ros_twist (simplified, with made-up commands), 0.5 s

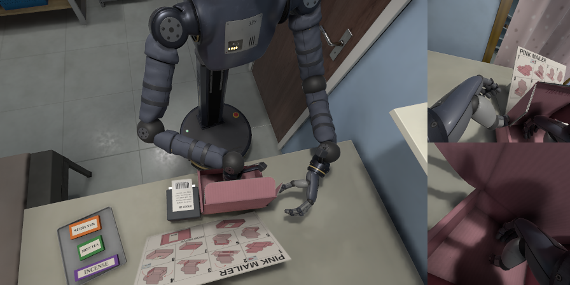R 526 -160 840, -19 6 -98, 95 -26 -20, 36, tips 15 19 125, 20 69 124, 4 70 124, -13 75 122, -27 77 109. L 624 -24 962, -7 -87 -49, -99 11 -6, 55, tips 15 -12 124, 21 -82 125, 4 -82 125, -13 -83 121, -28 -85 110. Base. Camera 634 -320 1739, -35 17 -92, 36 93 4

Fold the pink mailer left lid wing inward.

right_twist: {linear: {x: 0.000, y: 0.001, z: -0.002}, angular: {x: 0.00, y: 0.00, z: 0.00}}
right_gripper: {position: 0.049}
right_thumb: {thumb_x: 0.000, thumb_y: 0.000, thumb_z: 0.000}
right_index: {index_x: 0.003, index_y: 0.016, index_z: 0.000}
right_middle: {middle_x: 0.001, middle_y: 0.014, middle_z: 0.003}
right_ring: {ring_x: 0.000, ring_y: 0.000, ring_z: 0.000}
right_little: {little_x: 0.000, little_y: 0.000, little_z: 0.000}
left_twist: {linear: {x: -0.001, y: 0.000, z: 0.000}, angular: {x: 0.00, y: 0.00, z: 0.00}}
left_gripper: {position: 0.057}
left_thumb: {thumb_x: 0.000, thumb_y: 0.000, thumb_z: 0.000}
left_index: {index_x: 0.000, index_y: 0.000, index_z: 0.000}
left_middle: {middle_x: 0.000, middle_y: 0.000, middle_z: 0.000}
left_ring: {ring_x: 0.000, ring_y: 0.000, ring_z: 0.000}
left_little: {little_x: 0.000, little_y: 0.000, little_z: 0.000}
cmd_vel: {linear: {x: 0.000, y: 0.000}, angular: {z: 0.000}}
